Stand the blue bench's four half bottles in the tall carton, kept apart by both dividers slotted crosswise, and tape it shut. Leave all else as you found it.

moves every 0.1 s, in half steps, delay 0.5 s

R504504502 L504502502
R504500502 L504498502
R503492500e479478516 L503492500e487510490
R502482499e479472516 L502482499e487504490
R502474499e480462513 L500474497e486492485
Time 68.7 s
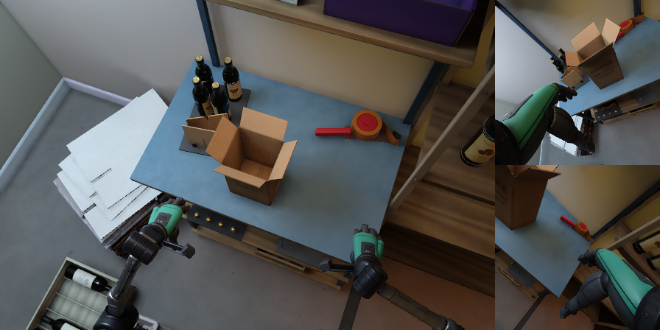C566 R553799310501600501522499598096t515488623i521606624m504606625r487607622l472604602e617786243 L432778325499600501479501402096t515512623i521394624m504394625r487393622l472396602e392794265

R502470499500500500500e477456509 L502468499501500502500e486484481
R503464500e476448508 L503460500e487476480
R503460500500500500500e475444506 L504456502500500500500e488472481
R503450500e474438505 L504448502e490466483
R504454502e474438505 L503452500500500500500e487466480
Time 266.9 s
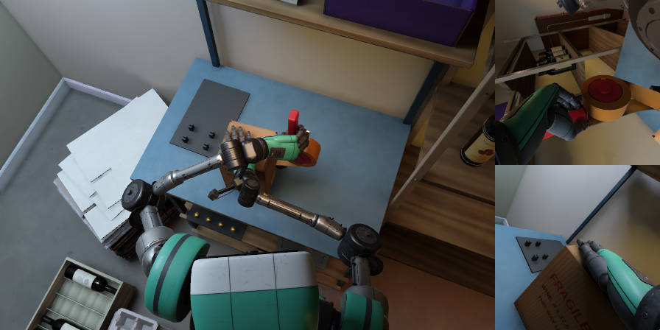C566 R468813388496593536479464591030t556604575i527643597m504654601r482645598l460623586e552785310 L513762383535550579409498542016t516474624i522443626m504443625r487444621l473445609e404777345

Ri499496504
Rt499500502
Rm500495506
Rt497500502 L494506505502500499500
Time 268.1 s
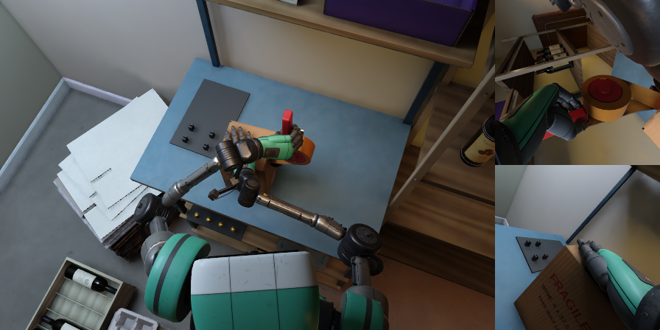C566 R468813388496593536479464591030t556604574i527643597m504654602r483645598l460623586e552785310 L508766386533548581408496540016t516474624i522443626m504443625r487444621l473445609e409790339

L497500500511500524500t496466486r501501499
Ri499496504m500497503 L498500501509500523500
Ri499497503m500496504 L500498500509500518500t493467486r500498502
Ri499496504m500495505 L498498501508500514500
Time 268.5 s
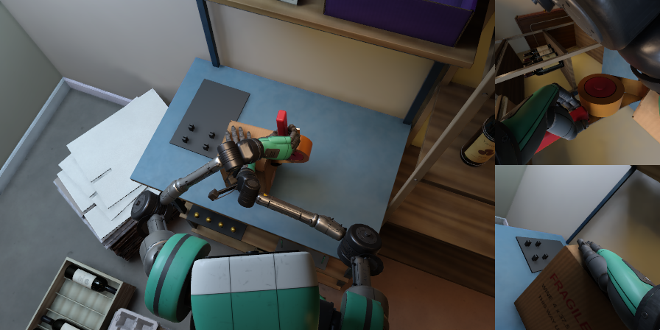C566 R468813388496593536479464591030t555604574i527644597m504654602r483645598l460623586e552785310 L507768388526546585409482538015t519473624i520441626m504444625r488448619l473446609e408788340

Ri499498502m500497503 Lt490468486i501529487m500502499r499498501
Rt499501500m500497502 Lt489468486r499500500
Rm500497501 Li501527488r500501500
Rt499501499i499498501 Lt488468485
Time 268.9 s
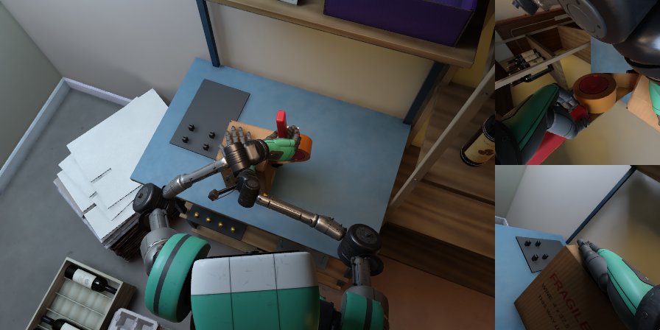C566 R469812388496593537479463591030t555604575i527643598m504653602r483645598l460623586e552785310 L506768388519543588413465536014t522471624i519439626m504445625r489449618l473446609e410784344

Rt500501499i499498500m500498500
Ri499498500m500496502 Lt486468485r500501500
Ri499499499 L499498498501502504500
Rt497500501i498497501m499496503r500501499 L502498496502504509500
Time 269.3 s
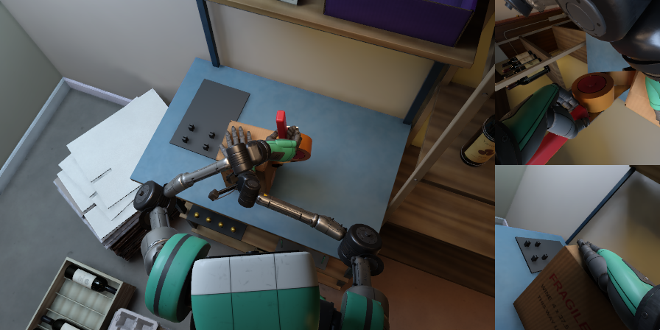C566 R469812388496593537479463590029t555604576i527642599m505652604r483645598l460623586e552785310 L506768388518542589415461535014t523471624i519439626m504445625r488447620l473446609e411783345

Rt500499501m499497503 L504498495504508512500t485469485i500528488r500501500
Rt500499501m499497504r499501499 L504498492504510512500
Rt499499502i499498503m499496505 L504496492504510512500
Rt498500502 L502496493504510512500
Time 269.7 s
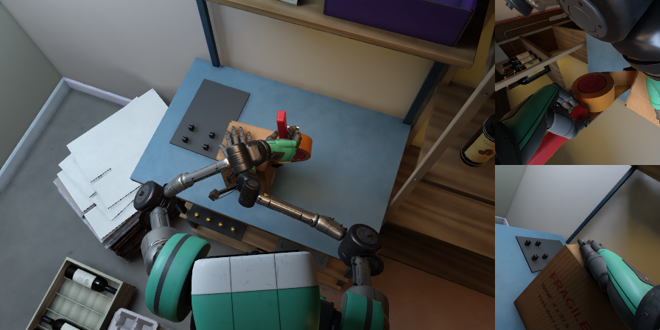C566 R469813388496593536479464591029t555605573i527644595m505653600r483645597l460623586e553785310 L506768388518542589415462536014t523470624i520438627m504445625r488449620l473446609e411783345

Ri499497504 L502496496504508509500
Ri499497504m499496506
Rt500499502i499497504
Rm499495506
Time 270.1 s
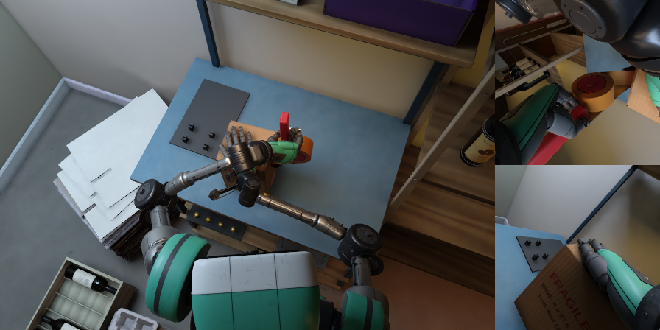C566 R469813388496593536479464591029t555604573i527643594m505654599r482647596l460623586e552785310 L508768386521542588419457540014t523470624i519438627m504445625r488450620l473446609e411782346

Ri499496505m499495506
Rt501499502m499495507
Ri499497504m499494507
Rt499499502i499496505m499495506 L497494500502500506500
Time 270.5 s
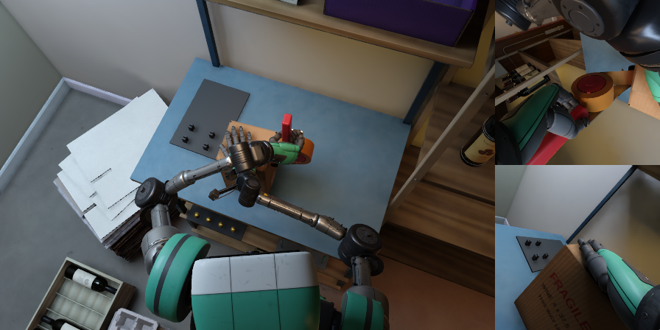C566 R469813388496593536479464591029t555605574i526643595m505654600r482647596l460623586e552785310 L508767385524541588422454543014t523470624i519438627m504445625r488450620l473446609e412781347

Rm498496505 L495484496502502509500
Rt501499501i500497504m498496504 L495474494503504510500
Rt501499501i500498503 L496468495
Rm499495505 L496468498e520486513
Rm499497503 L496466501
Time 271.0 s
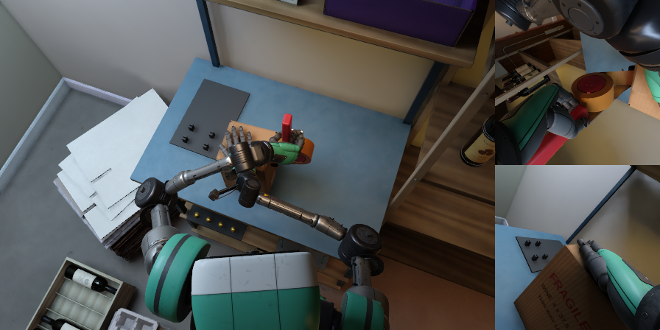C566 R469813388496593536479463591029t555604575i526643597m505654602r482647596l460623586e553785310 L508767385524541588422454543014t523470624i519438627m504445625r488450620l473446609e412781347

Ri500497503 L497466502
L497468502
Rm499497502 L497476502
Ri500499501m499497502
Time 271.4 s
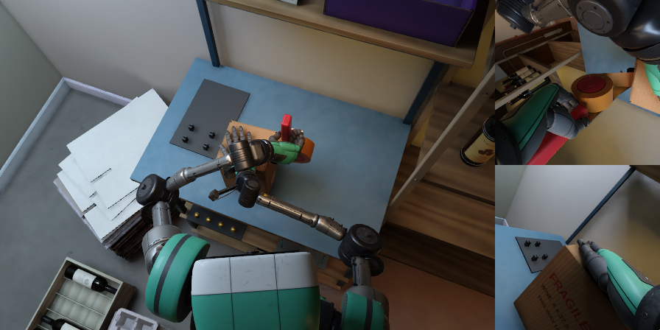C566 R469812388496593537479463591029t555604575i527643598m504653603r482647596l460623586e553785310 L508763384524541588425451544014t523470624i519438627m504445625r488450620l473446609e414778349

Rm498497501
Rm498498500
Rt501499501m498498500
Rt501499501m499496502
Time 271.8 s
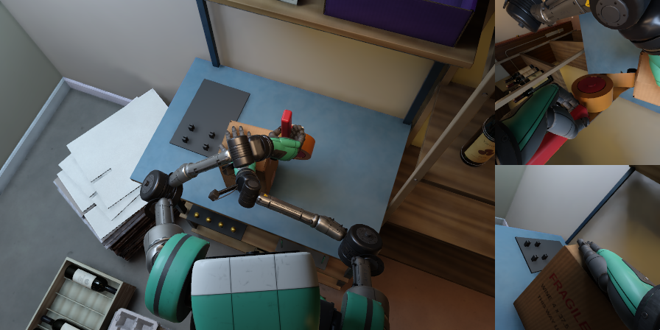C566 R469812388496593537479463591029t555604575i527642598m504652604r482647596l460623586e553785310 L508757384524541588425451544014t523470624i519438627m504445625r488450620l473446609e417776352

Ri499498502m499500499
Rm499501499 L492500503500502503500
Rm499501498 L483498508496502498500
Rm499496505 L471498514493502490500
